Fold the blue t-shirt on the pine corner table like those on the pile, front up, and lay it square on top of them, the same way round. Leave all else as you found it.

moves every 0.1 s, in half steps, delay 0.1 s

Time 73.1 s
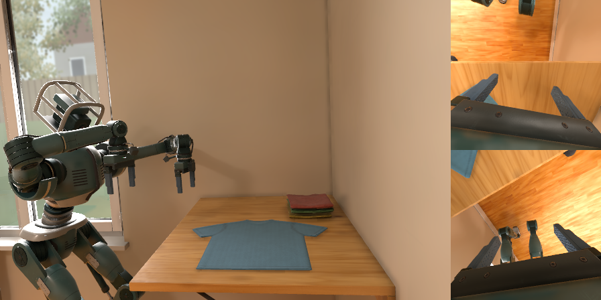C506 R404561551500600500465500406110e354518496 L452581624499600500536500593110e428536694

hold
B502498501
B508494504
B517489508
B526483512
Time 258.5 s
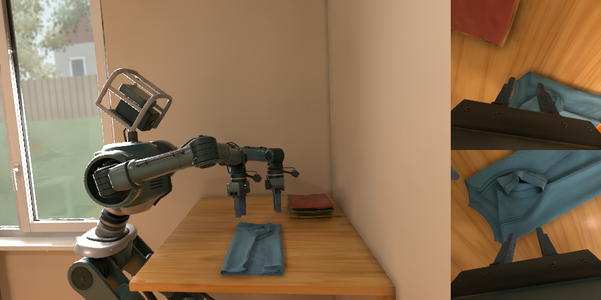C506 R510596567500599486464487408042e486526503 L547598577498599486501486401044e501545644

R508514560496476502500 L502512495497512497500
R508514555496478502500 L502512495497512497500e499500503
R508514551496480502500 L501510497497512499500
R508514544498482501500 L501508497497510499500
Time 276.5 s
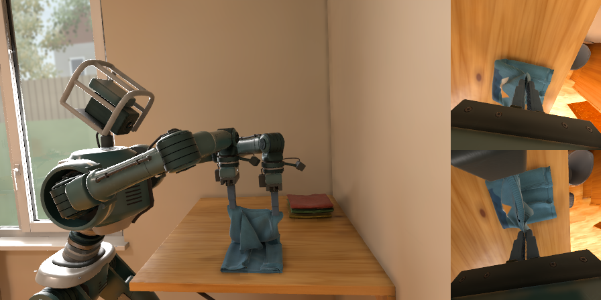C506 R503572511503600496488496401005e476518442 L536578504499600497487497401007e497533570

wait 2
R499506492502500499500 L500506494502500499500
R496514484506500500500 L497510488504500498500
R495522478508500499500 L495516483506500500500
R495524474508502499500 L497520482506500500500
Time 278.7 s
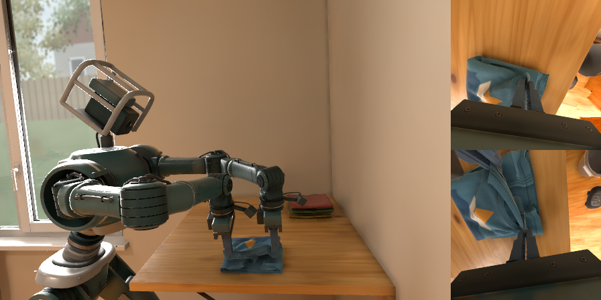C506 R499598490507597523487524404005e463539409 L532600489502599514488514402007e493543547

hold
R499504498 L502504499
R498508496503500501500 L501510497
R496514495 L500514496503500501500
R496516495503500501500e495502493 L503516497
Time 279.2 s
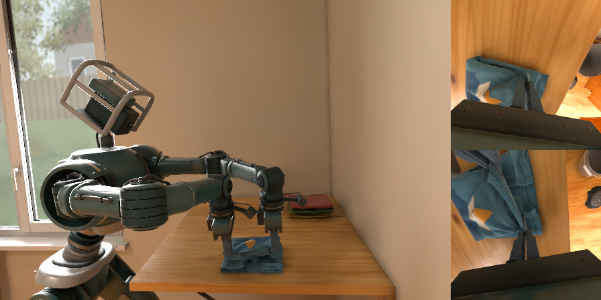C506 R499599489507597524487525404005e463539408 L532600489502599514487514402007e493543546

R496516495504500500500 L503516497
R498516494 L501516497
R498516494 L501516497
R498510496502500499500 L503512497502500499500
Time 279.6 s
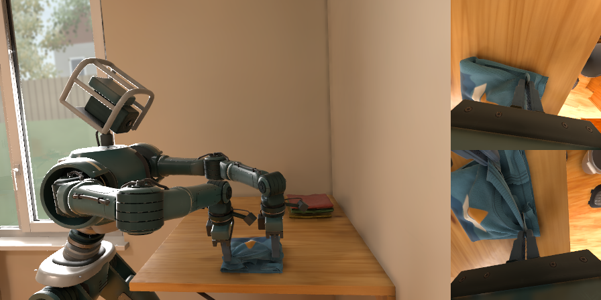C506 R498603488507596526487527405005e462540406 L533604488502599515487515402007e492545544

hold
R499502498
hold
hold
R497500499500500500517 L500500500500500500515
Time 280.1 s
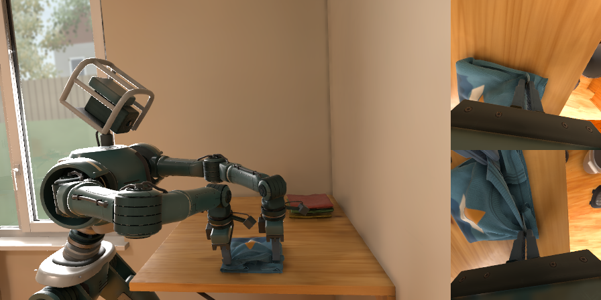C506 R498604488507596527487528405005e461541406 L533605488502599516487516402007e491546542

L501500502
hold
hold
hold
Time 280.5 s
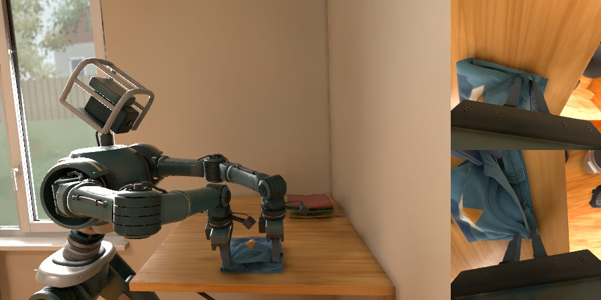C506 R497604488507596527487528405022e461541405 L533605488502599516487516402022e491546543

hold
hold
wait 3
R499502498496498502500 L498500496496500500500
R500504494494498500500 L499502492494500500500
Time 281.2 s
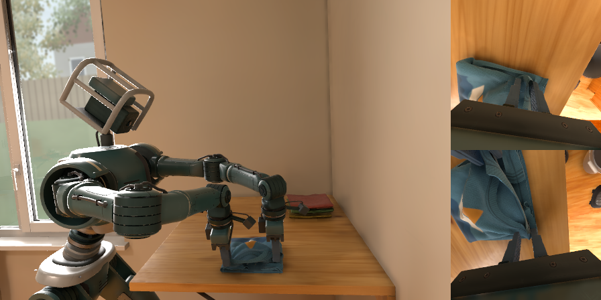C506 R497604488507596527488528405022e461541406 L533605488502599515487516402022e491546543

R499504492492500501500 L501502491494500500500
R498502490492500501500 L500502489492500501500
R498502490492500501500 L498502490492500501500
R499504487491500499500 L499504487490500502500
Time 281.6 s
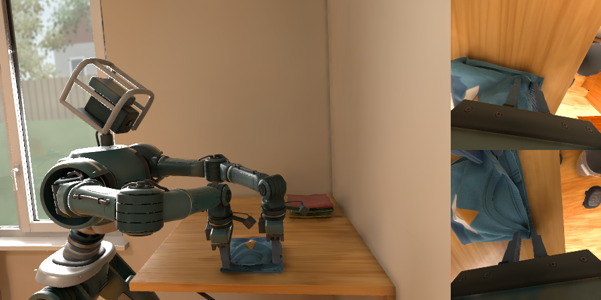C506 R497605486506598521488522403022e462541407 L533606486501600510487510401022e492546544

R498504486489500500500 L498502486489500500500
R496502484490500502500 L500502485489500500500
R497500484490500502500 L499500483489502500500
R497500482489500500500 L499500481490502502500
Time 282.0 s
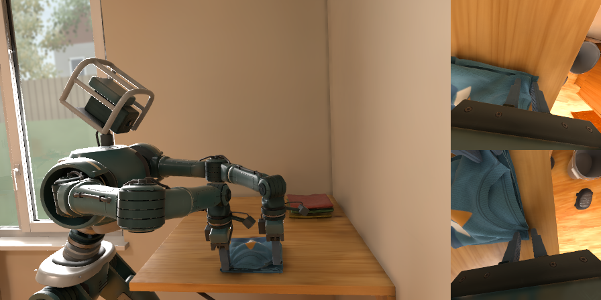C506 R496605483505599514488515402022e462539407 L533606483501600502487502401022e492547545

R496500480487500501500 L498500479488500503500
R497500477488500503500 L497502477487500501500
R497500477488500503500 L498502475487500501500
R497500477487500501500 L498500475487500501500
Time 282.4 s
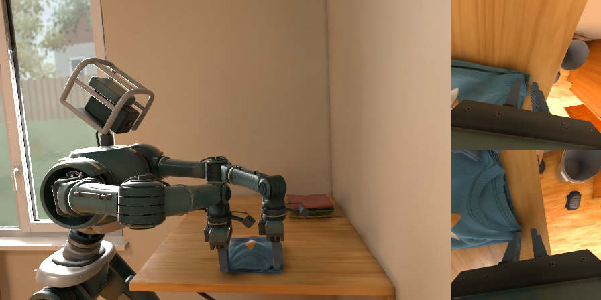C506 R496605478504600505488505401022e463538408 L532606478499600493487493401022e492549545

R496496480489500500500 L497496477490500502500
R496492480494500500500 L497490482492500501500
R495480483 L497478484492500501500
R495468487 L498468486492500501500
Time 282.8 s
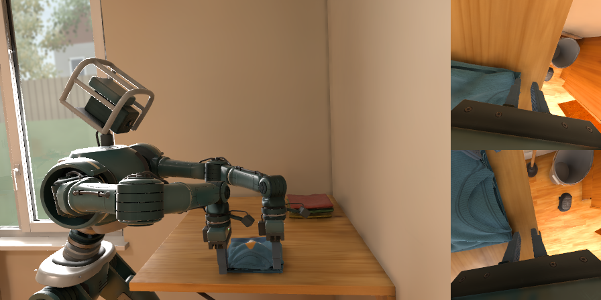C506 R495604474504600500488500401022e462537407 L531605474498599487487487402022e492549545

R497462493 L498464490494500500500
R500464494 L500464494
R498468496 L500466500
R498468501 L499470503
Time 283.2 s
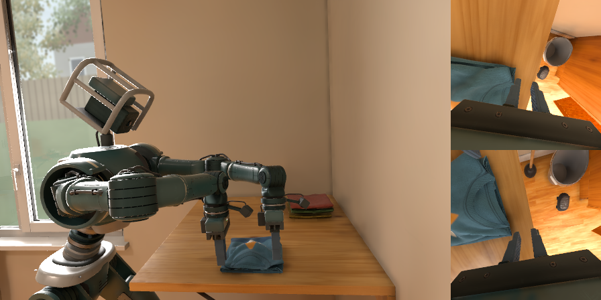C506 R494597472504600500488500401022e460534405 L531597472498599483487483402022e492546545

R497472503 L500472504502500499500
R499472503e500482504 L499474507
R496474502e497478503 L499476509502500499500
R496476502e500486504 L500478511503500501500e500480504
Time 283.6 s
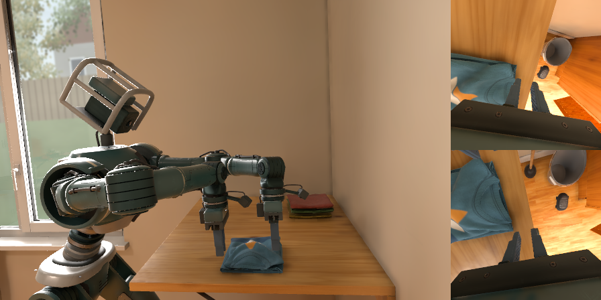C506 R494590472504600500488500401022e459530405 L531591473498599484487484402022e493543545

R497478503e499490503 L500480511503500501500
R498482501 L500482511502500499500
R498488501 L501490508
L501496502
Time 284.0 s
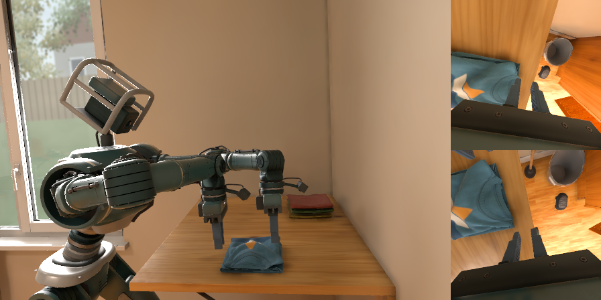C506 R493586473504600499488500401022e458528405 L531587475498599485487485402022e493540547

hold
hold
L498500505503492501540
L496500510503482501540
L495500515503478501540
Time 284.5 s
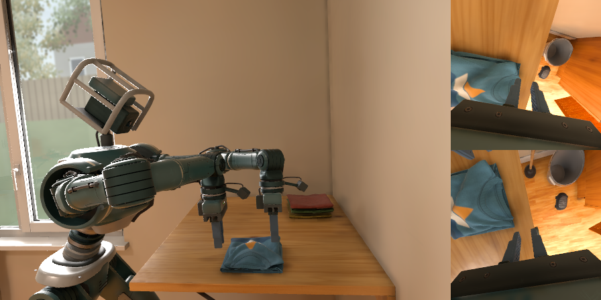C506 R493586473504600499488500401022e458527405 L531587476498599486489486402024e493539548

L494500516501476502540
L494500516502474504540
L494500518503472503540
L493502518503472503540
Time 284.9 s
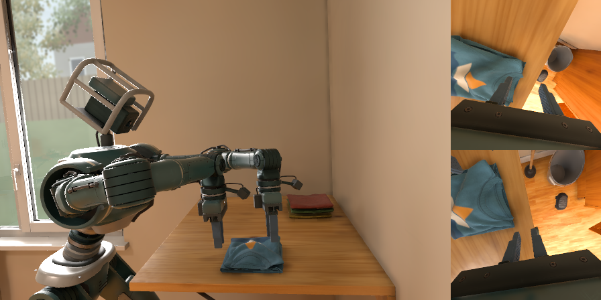C506 R493586473504600500488500401022e458527405 L530587479500599487507487401060e495540552

L491502521503470503500
L491500521503468503500
L491500521503466503500e505492517
L490502522503466503500
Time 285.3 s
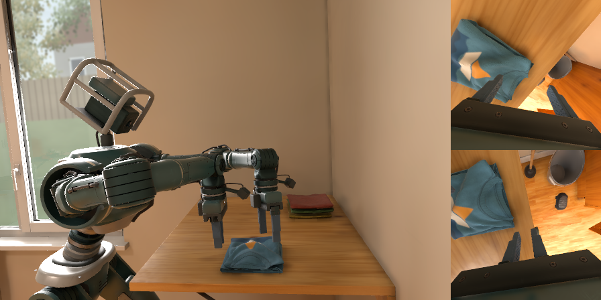C506 R493586473504600500488500401022e458527405 L528587484500600490532491406100e496539557

L490502524504464505500
L490502524504464505500
L490502522503464503500
L489502524503464503500
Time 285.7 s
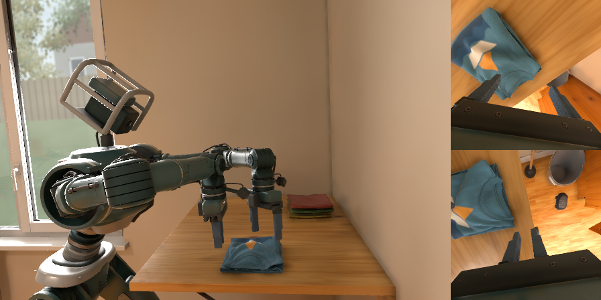C506 R493586473504600500488500401022e458528405 L526588488500600493553494415100e497539561

L489502524503464503500
L490504524503464503500
L490508522503464501500e503496518
L490512522503464501500
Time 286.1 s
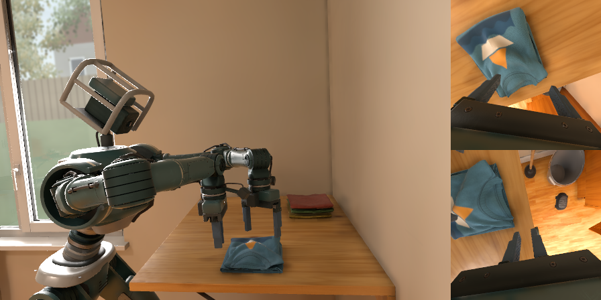C506 R493586473504600500488500401022e458528405 L524588493500600495574497433100e497539565

L490512522503466501500
L491516521503468501500
L491516521503468501500
L491516521503470501500
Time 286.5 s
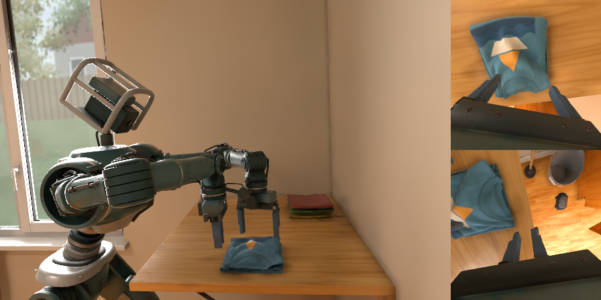C506 R493586473504600500488500401022e458527405 L522591498500600498588499453100e498540570

L493516518503472501500
L492518516502474499500
L494516516502474499500
L494514516501478502500
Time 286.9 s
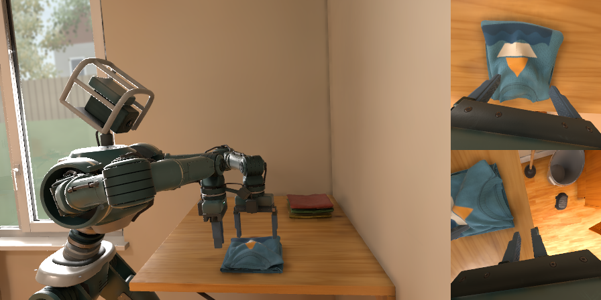C506 R493586473504600500488500401022e458527405 L520595502500600499596499473100e498541574

L495512513501480502500e499498513
L496508506
L498502501
L500500500500500500500
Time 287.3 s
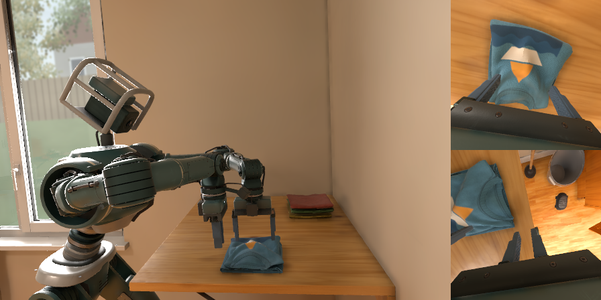C506 R493586473504600499488500401022e458527405 L519597504500600500599500487100e498542576

hold
L500500500
L500504500
L498510501
L498512501
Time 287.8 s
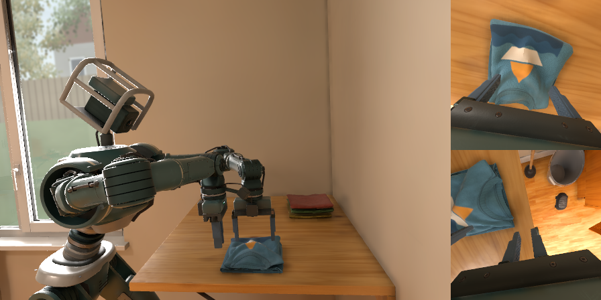C506 R493586473504600500488500401022e458527405 L519598504500600500599500487100e498542576

L498512501
L498512501
L498512501
L500512500
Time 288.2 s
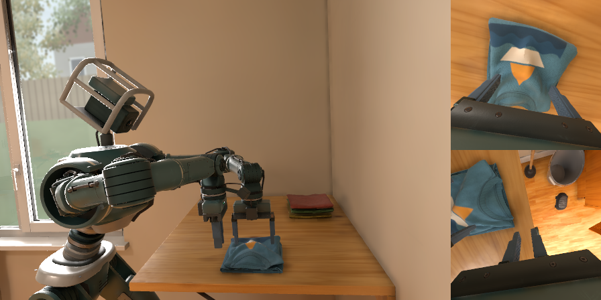C506 R493586473504600499488500401022e458527405 L518600504500600500599500487100e498543577

L500512500
L500512500
L500510500
L500512500
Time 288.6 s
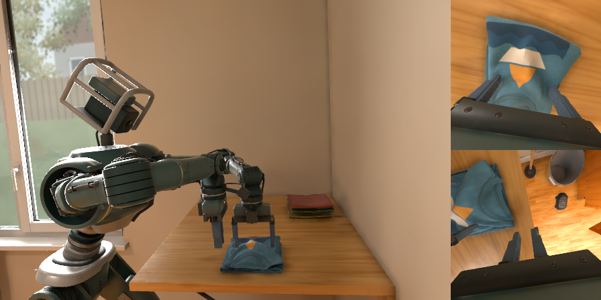C506 R493586473504600499488500401022e458527405 L518603504500600500599500487100e498545577

L498512501
L498512501
L500512500
L500512500
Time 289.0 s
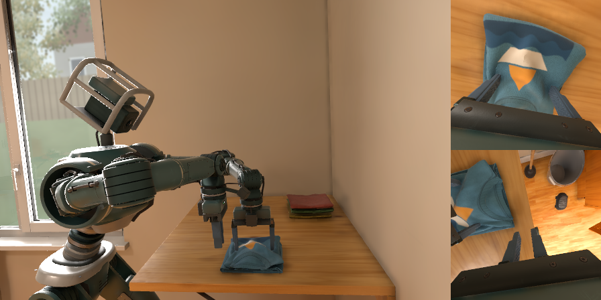C506 R493586473504600499488500401022e458527405 L518605504500600500599500487100e498546577

L500512500
L500512500
L500512500
L500512500
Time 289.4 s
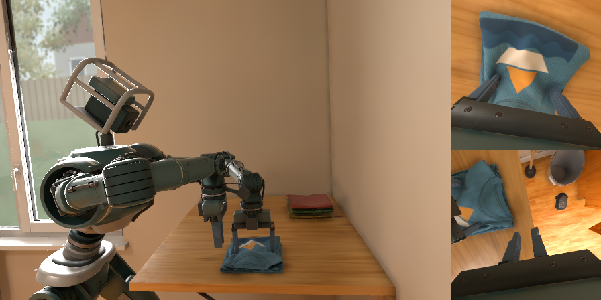C506 R493586473504600499488500401022e458527405 L518608504500600500599500487100e498548577

L500512500
L500514500
L500498500
hold
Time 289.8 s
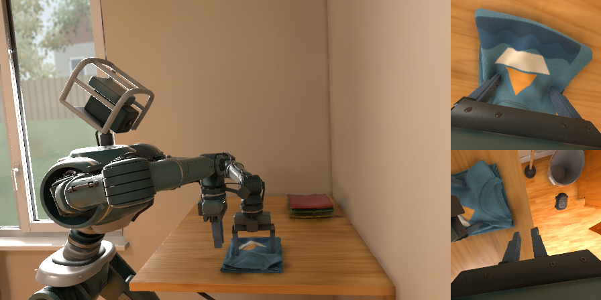C506 R493586473504600499488500401022e458527405 L518609504500600500599500487100e498548576

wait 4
L500502500
hold
L500504500
hold
L500504500
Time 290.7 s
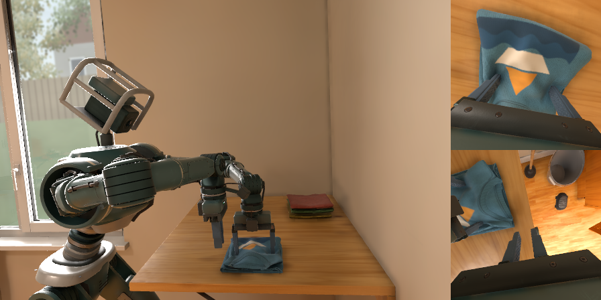C506 R493586473504600499488500401022e458527405 L518609504500600500599500487100e498548577

L500504500
hold
L500504500
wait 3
L500504504499496498500
L501504508499492498500
L502504510500490500500
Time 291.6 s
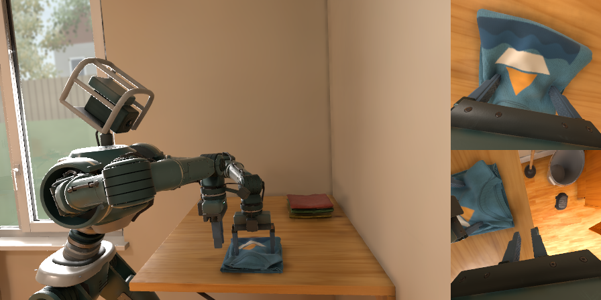C506 R493586473504600500488500401022e458527405 L518609505500600500599500489100e498548577

L502506514502490499500
L503504516502488499500
L503504518502486499500
L503506518500484500500
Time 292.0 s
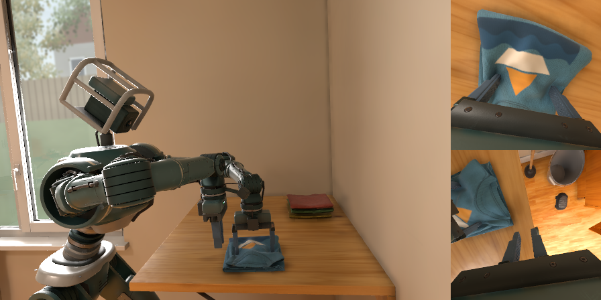C506 R493586473504600500488500401022e458527405 L518609507500600500600500497100e497548579

L503504518500486500500
L503504516502488499500
L504504514501488497500
L503504512501490497500
